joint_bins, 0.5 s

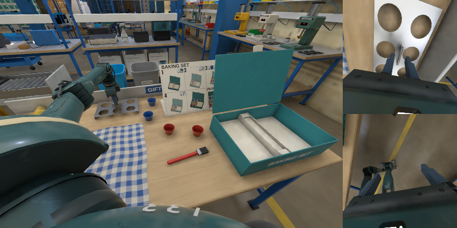R joints 62 81 -46 130 -83 104 -132, 321 -329 204, 1 0 -100, 0 -100 0, 110. L joints 66 60 -52 26 -111 82 -79, 448 700 63, 7 6 -100, 66 75 9, 28. Torso joints 375. Base. Head 34 40. Camera 100 48 512, 63 43 -64, 56 -83 0

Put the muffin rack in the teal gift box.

128 128 128 128 128 128 128 255 132 112 126 94 127 117 111 51 128 128 128 128 128 128
